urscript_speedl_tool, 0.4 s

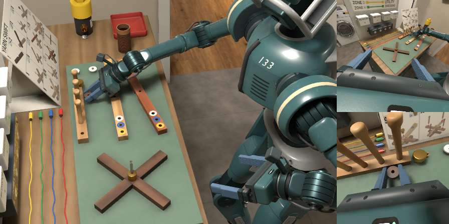R -286 1187 1345, -79 59 -16, -20 0 98, 29. L 138 891 740, -76 39 52, 60 11 79, 110. Base. Camera 1221, 0 69 73, 100 0 0

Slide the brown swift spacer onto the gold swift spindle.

speedl(in_tool([0.049, -0.145, -0.079, 0.32, 0.00, -0.24]), a=5) # right
rq_move(201) # right
speedl(in_tool([0.000, 0.000, 0.000, 0.00, 0.00, 0.00]), a=5) # left
rq_move(0) # left
set_base([0.000, 0.000, 0.000])
